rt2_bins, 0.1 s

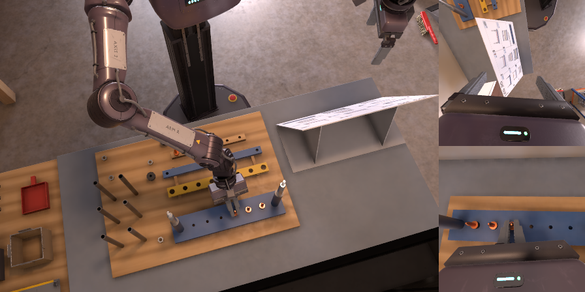R 603 -159 59, 57 -6 -82, -10 -100 0, 8. L 464 299 475, 0 0 -100, -86 50 0, 110. Base. Camera 831 -284 1216, -36 15 -92, 45 89 -3

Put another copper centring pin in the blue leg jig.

0 128 128 128 128 128 128 213 128 128 128 128 128 128 0 128 128 128
